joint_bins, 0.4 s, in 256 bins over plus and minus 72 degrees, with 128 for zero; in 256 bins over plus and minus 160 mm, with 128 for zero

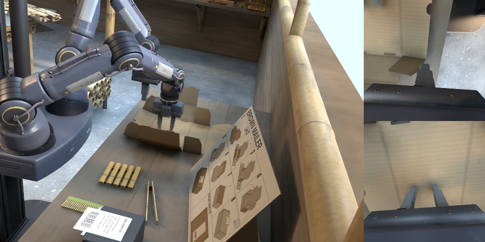R joints -30 69 22 70 -40 64 -21, 449 163 15, 0 0 -100, 100 -6 0, 36. L joints 6 9 -9 126 -27 43 -89, 327 302 70, 0 0 -100, -100 6 0, 0. Torso joints 440. Base. Camera 605 -1067 691, -7 89 -45, 98 15 13

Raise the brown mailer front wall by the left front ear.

128 128 128 128 128 128 128 83 125 133 131 113 132 139 128 0 128 128 128 128
